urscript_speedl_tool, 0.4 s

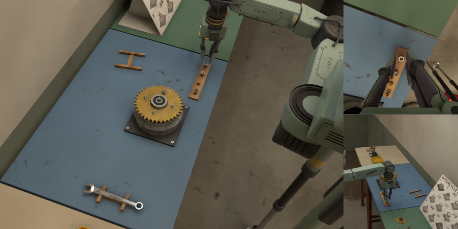R 198 837 941, 0 100 0, 100 1 0, 21. Base. Camera 903, 6 79 61, 100 -8 0

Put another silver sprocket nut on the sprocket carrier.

speedl(in_tool([-0.003, 0.001, 0.029, 0.00, 0.00, -0.05]), a=5)
rq_move(219)
set_base([0.000, 0.000, 0.000])
